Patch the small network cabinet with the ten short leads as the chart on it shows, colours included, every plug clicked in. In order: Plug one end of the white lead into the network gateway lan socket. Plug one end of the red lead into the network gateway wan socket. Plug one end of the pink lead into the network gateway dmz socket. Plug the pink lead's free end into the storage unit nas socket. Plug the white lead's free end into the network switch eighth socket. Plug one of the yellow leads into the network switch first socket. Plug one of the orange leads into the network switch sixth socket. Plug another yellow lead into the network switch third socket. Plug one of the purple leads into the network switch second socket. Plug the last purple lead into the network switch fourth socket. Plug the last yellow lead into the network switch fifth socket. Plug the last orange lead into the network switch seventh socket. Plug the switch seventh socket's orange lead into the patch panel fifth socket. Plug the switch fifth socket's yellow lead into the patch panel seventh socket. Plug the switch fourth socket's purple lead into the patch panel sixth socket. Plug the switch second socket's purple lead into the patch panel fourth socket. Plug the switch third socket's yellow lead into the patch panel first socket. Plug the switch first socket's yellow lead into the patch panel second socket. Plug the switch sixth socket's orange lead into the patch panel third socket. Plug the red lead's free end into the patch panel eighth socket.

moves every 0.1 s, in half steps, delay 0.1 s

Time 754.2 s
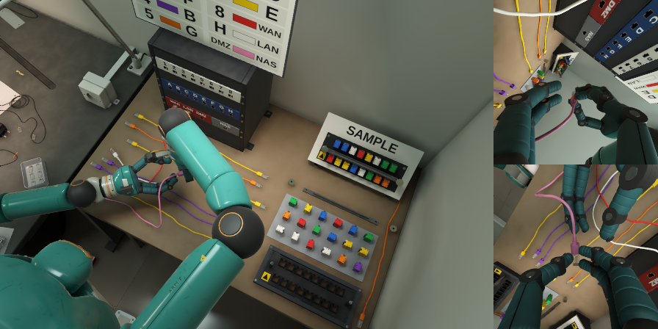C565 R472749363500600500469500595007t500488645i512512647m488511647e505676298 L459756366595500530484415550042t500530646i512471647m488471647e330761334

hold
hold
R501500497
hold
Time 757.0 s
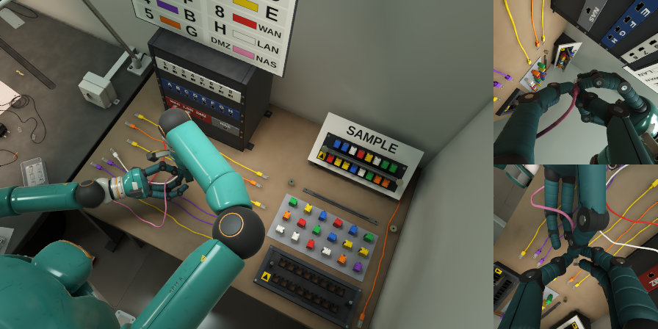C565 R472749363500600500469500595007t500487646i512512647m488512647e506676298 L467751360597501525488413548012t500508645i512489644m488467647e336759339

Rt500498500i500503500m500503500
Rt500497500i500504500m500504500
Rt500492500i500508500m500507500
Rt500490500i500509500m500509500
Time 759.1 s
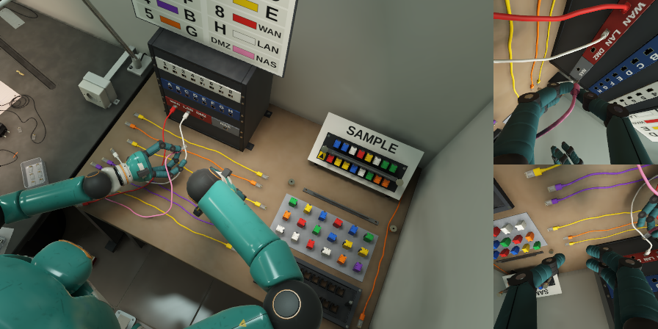C565 R502741347519589542417492555031t500475646i512524647m488523647e526668264 L463762386582517554480419555012t500507645i512489644m488467647e342762335

R565512464523458479500 L545502576490472507500
R557508470518466484500 L545498564494484505500
R537506480512478489500 L535500549
R516502492506490495500 L523500535
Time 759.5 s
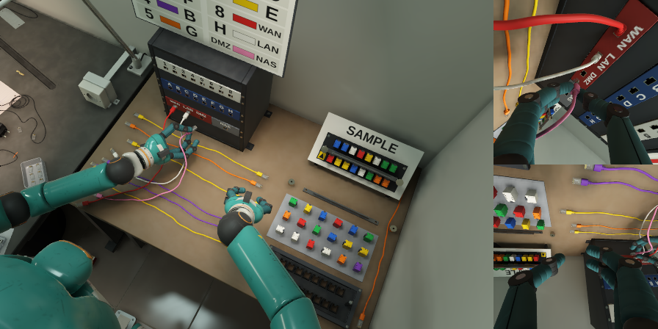C565 R516743340517577562404499527031t500475646i512524647m488523647e532671239 L472763402572524565475421556012t500507645i512489644m488467647e360758339

R502500499 L513500520
L506498508
hold
hold
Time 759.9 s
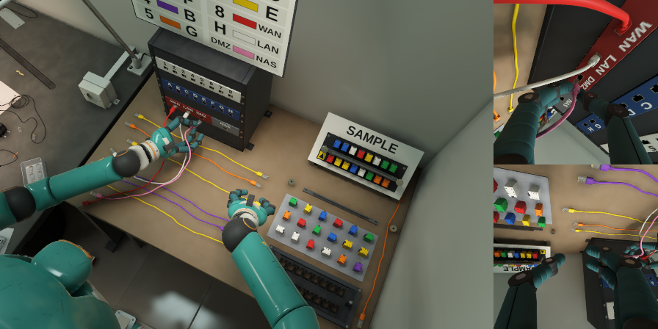C565 R517743339516576562403500526031t500475646i512524647m488523647e532671238 L474763405572524565475421557012t500507645i512489644m488467647e362756340

hold
L504502507503500501500
L507502512504502503500
L508500511
L505500509
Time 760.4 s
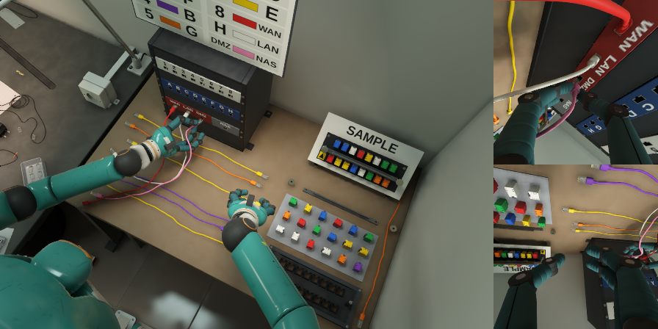C565 R517743340517577562403500526031t500475646i512524647m488523647e532671238 L475763407572524565476420555012t500507645i512489644m488467647e363755342

L500498504
L496496505
L496494505
L496494505502498499500
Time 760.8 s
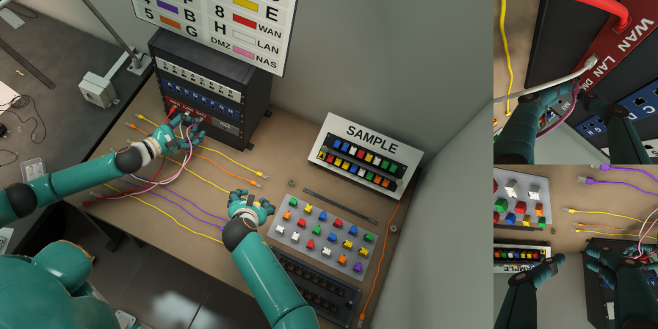C565 R517743340517576562403500526031t500475646i512524647m488523647e532671238 L475763408572524565477420555012t500507645i512489644m488467647e363754343

L499498503508492494500
L504500500514484488500
L509502500519480485500
L509504500519478485500
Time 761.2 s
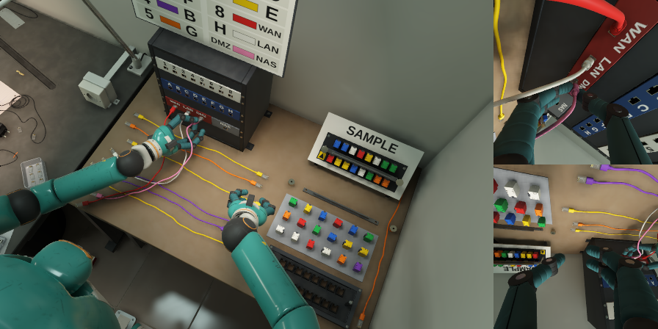C565 R517743340517577562403500526031t500475646i512524647m488523647e532672238 L475763408569518570470419550012t500506644i512488644m488467647e366758336

L508508503519480488500
L513510502518482491500
L514510501516484492500
L514504504511490492500
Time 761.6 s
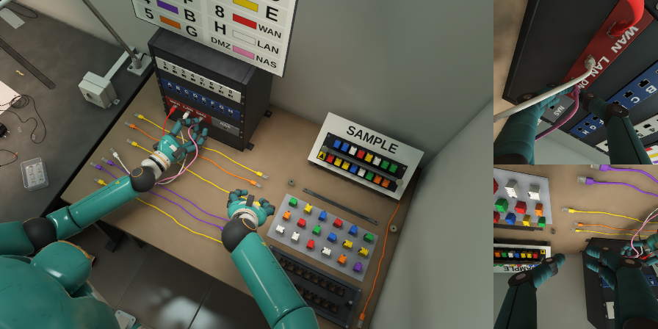C565 R516743339517576562403500526031t500475646i512524647m488523647e532671238 L476765407557501582456416532012t500507644i512489643m488467647e381762318

hold
hold
L506498511
hold
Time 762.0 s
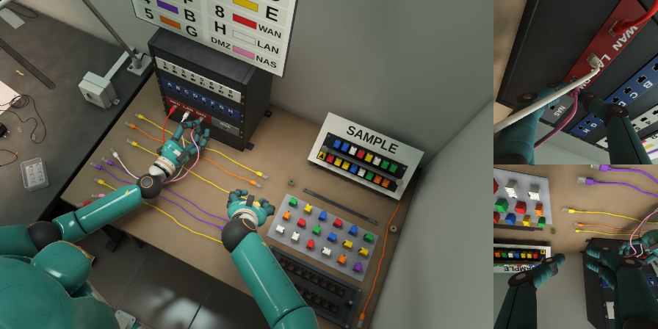C565 R516743339517576562403500526031t500475646i512524647m488523647e532671238 L476765407555497584453416528011t500507644i512489643m488467647e381762318

L503498505
L499500498
L495500491
L494500485
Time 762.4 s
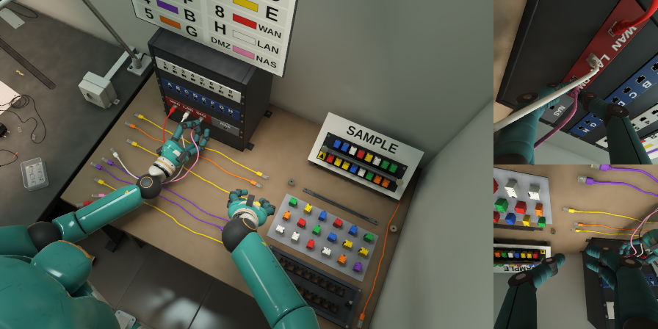C565 R517743340517576562403500526031t500475646i512524647m488523647e532671238 L476765407555497584453416528012t500507644i512488643m488467647e381762318

L493502488495504503500
L494500497489510506500
L495494503488516507500
L495492503486518507500
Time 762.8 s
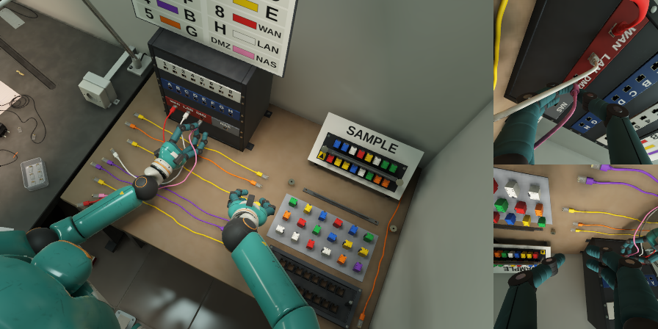C565 R517743339516577562403500526031t500475646i512524647m488523647e532671238 L475765404559502581457417534012t500506644i512488643m488467647e378764315

L495494503483520511500
L496500500481520512500
L497502499488514507500
hold
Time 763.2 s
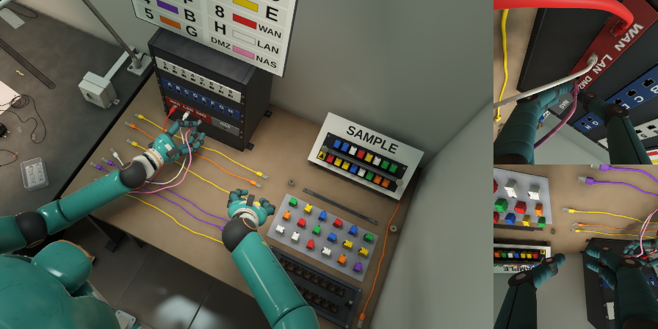C565 R517743340516576562403500526031t500475646i512524647m488523647e532671238 L474764405569515571468419548012t500507644i512488643m488467647e367762329

hold
L500500500
L502500504499498503500
L505498509493496508500
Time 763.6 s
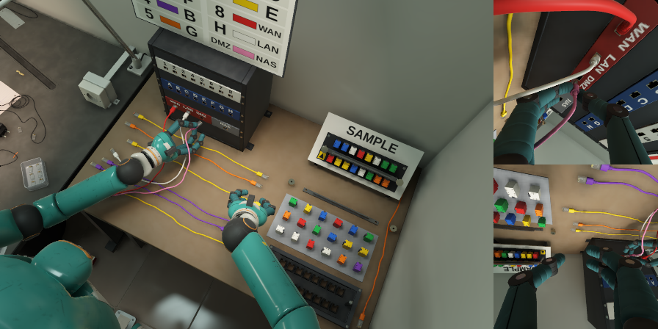C565 R517743339516577562403500526031t500475646i512524647m488523647e532672238 L474764405569516570469419549012t500506644i512488643m488467647e367762330

L508494511492494511500
L507494512495496507500
L504498507
L499498507
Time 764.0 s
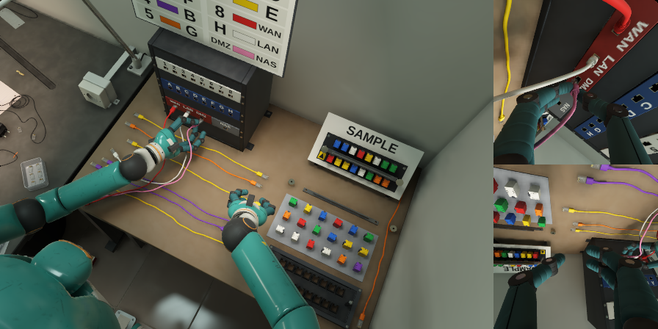C565 R517743340517576562403500526031t500475646i512524647m488523647e532671238 L475763407566523571472419552012t500506644i512488643m488467647e369759333

L497496506
L494494505
L496496505504496498500
L501500502510488493500
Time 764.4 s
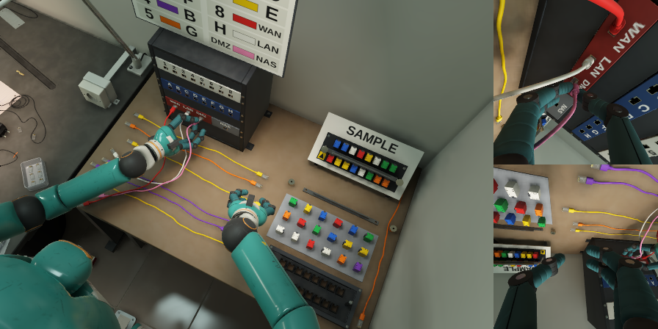C565 R517743340516577562403500526031t500475646i512524647m488523647e532671238 L475763408566523571472420552012t500506644i512488644m488467647e369759335

L503502501514482488500
L505504502518482486500
L507506501519482488500
L509508500517480489500e548496459
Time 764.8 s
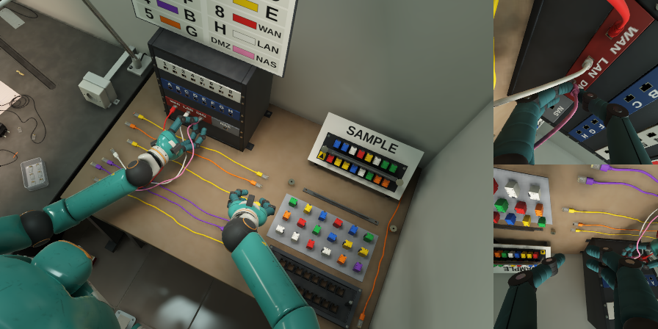C565 R517743339517576562403500526031t500475646i512524647m488523647e532671238 L475764408558510581459418539012t500506644i512488643m488467647e379762320

L512510501518480491500
L512508501518484491500
L508502503512492493500
hold
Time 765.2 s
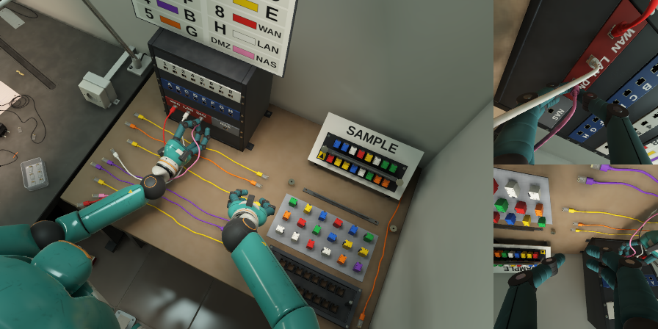C565 R517743339517576562403500526031t500475646i512524647m488523647e532672238 L477765407549498587451417526012t500507644i512488643m488467647e384760319

hold
L500502509507506496500
L500506513512512493500
L501504515511510494500
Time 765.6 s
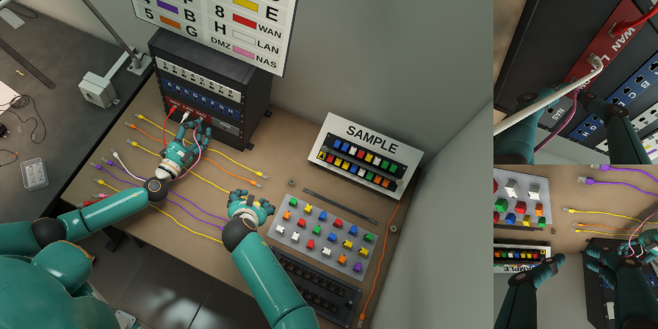C565 R517743339517576562403500526031t500475646i512524647m488523647e532672238 L477766407549493587449417523012t500506644i512488643m488467647e383760321

L503500519
L504498520
L504498520
hold
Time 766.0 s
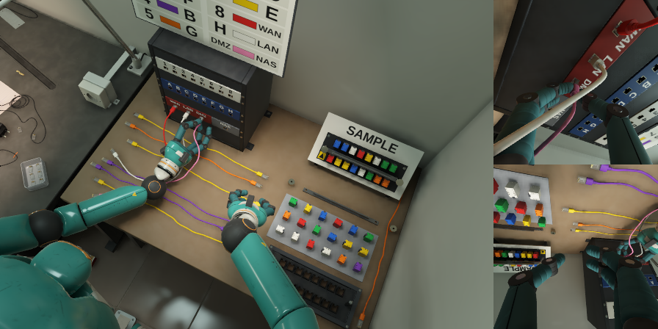C565 R516743339517576562403500526031t500475646i512524647m488523647e532672238 L478766408553488584448417521011t500507644i512489643m488467647e382758325

hold
hold
L500500522
L498502526
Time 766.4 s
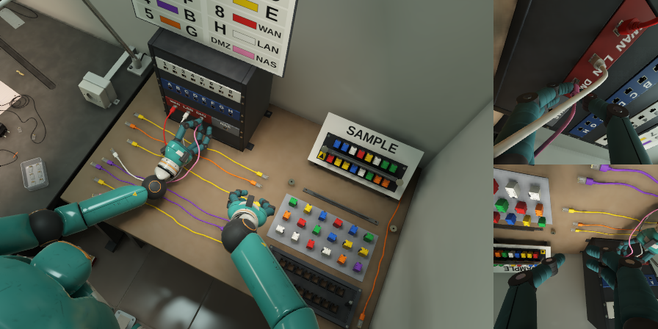C565 R516743339517576562403500526031t500475646i512524647m488523647e532672238 L478766408553489584448417521011t500507644i512489642m488467647e382758325

L500502530
L501500531
L502500530
L503500532
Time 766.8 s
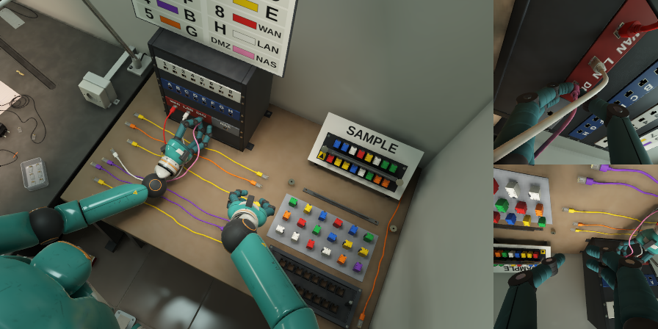C565 R516743339517576562403500526031t500475646i512524647m488523647e532672238 L478766410553488584448417521011t500507644i512489642m488467647e382757327

L504500534
L502500533
hold
L499498528
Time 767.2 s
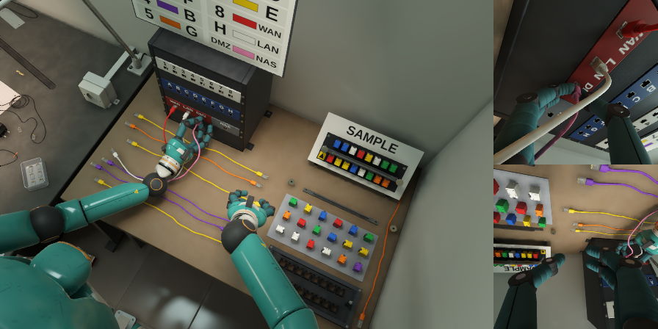C565 R516743339517576562403500526031t500475646i512524647m488523647e532672238 L478766410553488584448417521012t500508644i512491640m488467647e383756328

L499498514
L497498499
L496498493
L494498492
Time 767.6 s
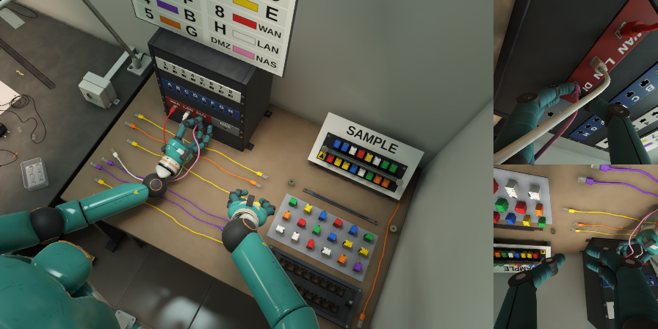C565 R517743340516576562403500526031t500475646i512524647m488523647e532672238 L478766410553489584448417521012t500508645i512490642m488467647e382758326

L494498492
hold
hold
Lt500519500i500485505m500509500
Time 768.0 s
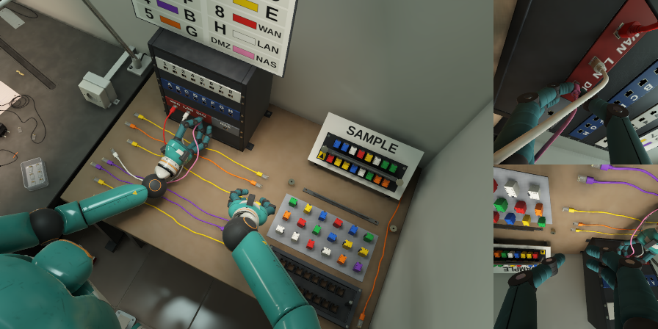C565 R517743340516577562403500526031t500475646i512524647m488523647e532672238 L478766409553489584448417521012t500508645i512490643m488467647e382758326

Lt500523499i500482505
Lt500524499i500480505m500508500
Lt500509500i500492501
Lt500498501i500501500
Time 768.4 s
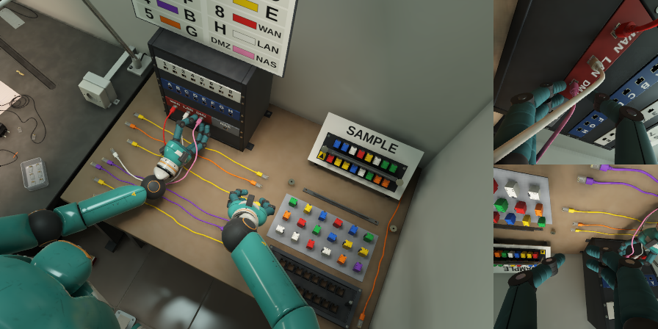C565 R516743339517576562403500526031t500475646i512524647m488523647e532672238 L477766408553488584448417521038t500530645i512473648m488476647e381759325

Li500504499
L493500488505500509500t500496500
L481500467513500525500t500498500e475532457
L473502462520500542500e468538444
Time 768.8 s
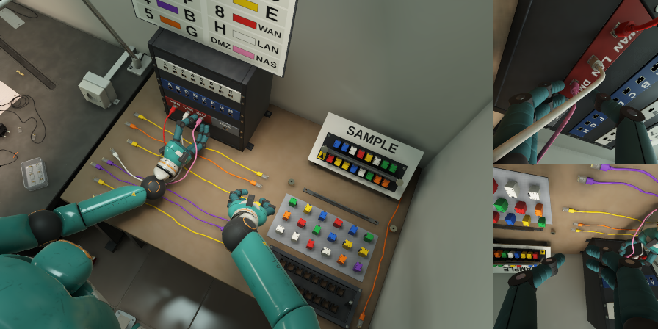C565 R517743340516577562403500526031t500475646i512524647m488523647e532672238 L476766407554489584453414519033t500526645i512476647m488476647e379762321

L474500475527500551500e474528455
L478500489530500557500e484518465
L483504493531500558500
L483502493531500558500
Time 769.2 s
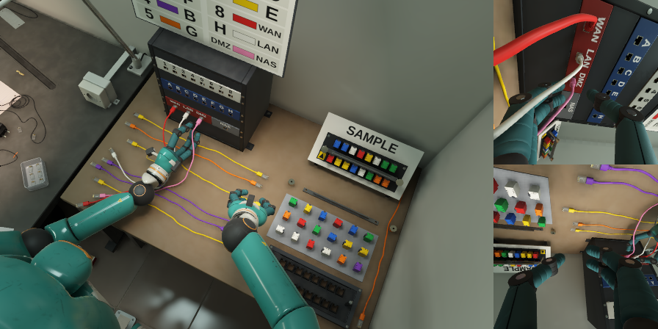C565 R517743340516576562403500526031t500475646i512524647m488523647e532672238 L471767402557494582489401501032t500525645i512476647m488476647e375767312

L480502492531498558500
L466506486528500553500
L440510480521500543500
L421512467508500519500
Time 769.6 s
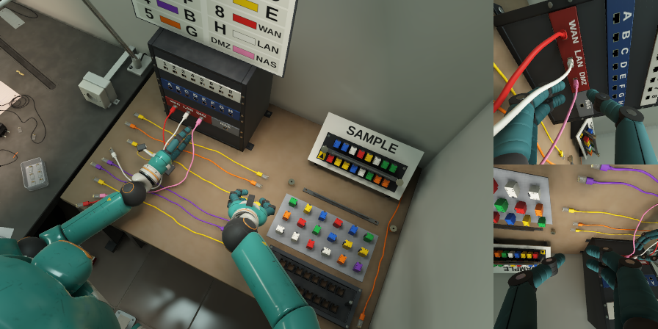C565 R517743339516577562403500526031t500475646i512524647m488523647e532672238 L464768399558501581529406480032t500525645i512476647m488476647e366770309

L423506448490500481500i500501500
L430496453471498459500e439518444
L440484477458498459500e432508500
L444478498449498463500e432500534
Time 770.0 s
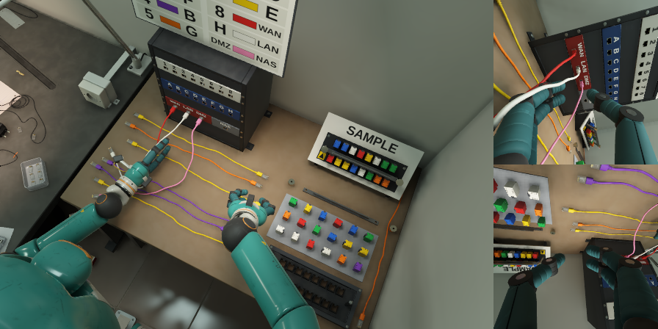C565 R517743339516576562403500526031t500475646i512524647m488523647e532672238 L450769391558501582519403488031t500525645i512477647m488476647e355774301

L445476507445496468500
L447468510444494471500
L448468509443492473500
L448470509443488473500
